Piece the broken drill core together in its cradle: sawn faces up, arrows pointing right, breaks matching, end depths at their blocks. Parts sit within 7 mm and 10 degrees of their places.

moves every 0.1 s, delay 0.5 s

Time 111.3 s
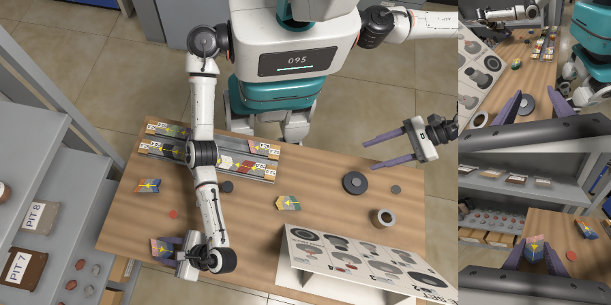C567 R439746271425565515519500598047e474706335 L604728342424564491488500599068e674668419

R517491493501481500500
R518491493501481500500
R518491494500482500500
R519491494500482500500
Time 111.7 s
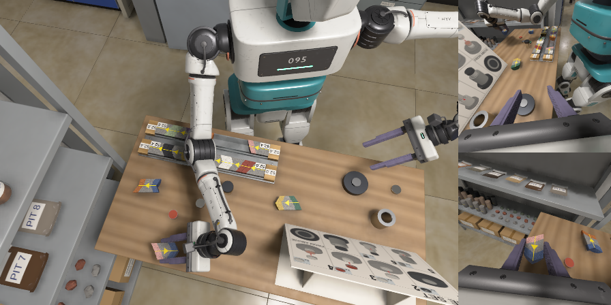C567 R445739269423564494493500600047e471714340 L604728342424564491488500599068e674668419

R520491494500482500500
R522491495500481500500
R523489496500481500500
R524489497500482500500
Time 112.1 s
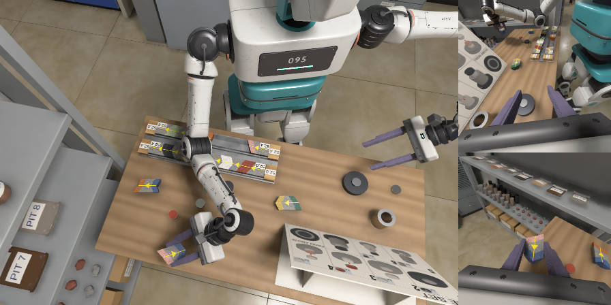C567 R452735266428564473464500593047e468719345 L604728342424564491488500599068e674668419

R525488497500482500500
R525488498500481500500
R526488499500481500500
R527487500500482500500
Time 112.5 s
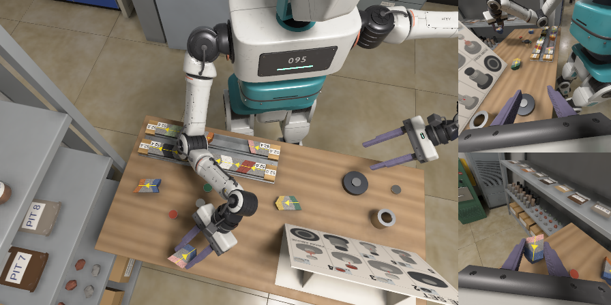C567 R462731264439564453439500579047e464722349 L604728342424564491488500599068e674668419

R527486501500482500500
R528486502500481499500
R529486503500481499500e498501501
R529486504500481500500
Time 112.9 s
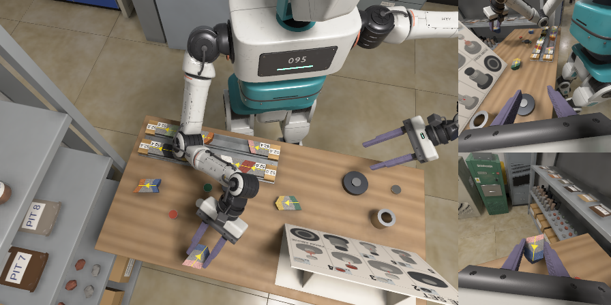C567 R473725263455564438419500558047e460723351 L604728342424564491488500599068e674668419

R530486505500481500500
R530486506499482500500
R530486507499482500500
R530486509500481500500
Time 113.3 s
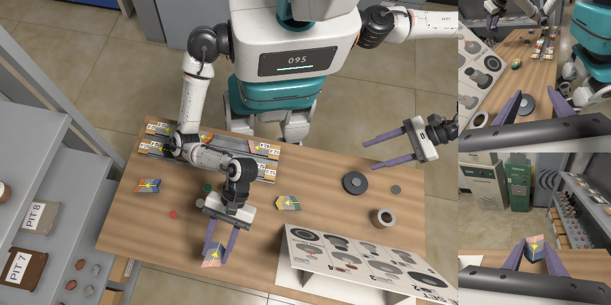C567 R485720264475565428406500533047e458723351 L604728342424564491488500599068e674668419

R530486510500481500500
R530487511500481500500e490489493
R530487512500481500500e482483491
R530488513500481499500e484483492
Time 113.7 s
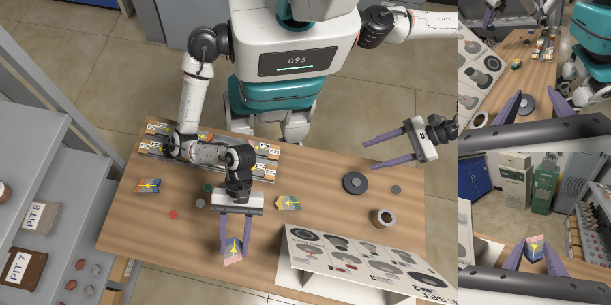C567 R499714267496564423400500505047e457722351 L604728342424564491488500599068e674668419

R530490514500481499500e486484493
R529491516500481500500e490486494
R528491517500481500500
R528492517500481500500
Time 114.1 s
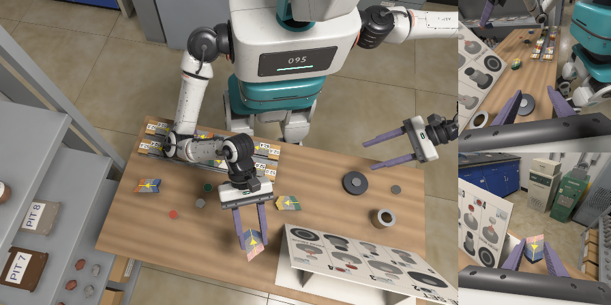C567 R512708271518564426403499475047e455719348 L604728342424564491488500599068e674668419

R528493518500482499500
R528495519500482500500
R527497520500481500500e498492495
R526498521500481500500e495491495
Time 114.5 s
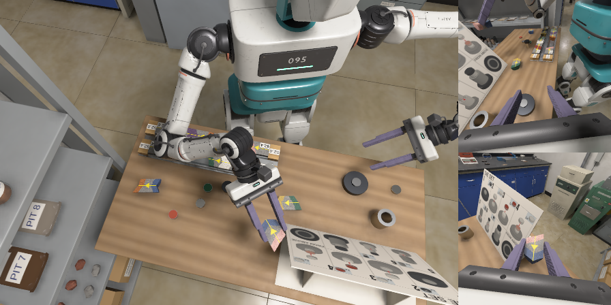C567 R525703278539564434414500448047e449712345 L604728342424564491488500599068e674668419

R523500521500482499500e499495497
R521501519500483499500e498494497
R519502517500486500500e486480495
R514502514500489500500e476466493
